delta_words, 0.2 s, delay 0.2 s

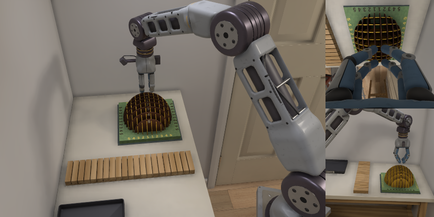R -60 686 954, 0 100 4, -13 -4 99, 6, tips 18 -11 147, 18 10 147, -18 11 147, -18 -11 146. Base. Camera 854, 0 64 77, 100 0 0

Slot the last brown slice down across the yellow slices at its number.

R right 1 up 17 near 1 open 7t500495500i500506500m500506499r500495500 B500500500
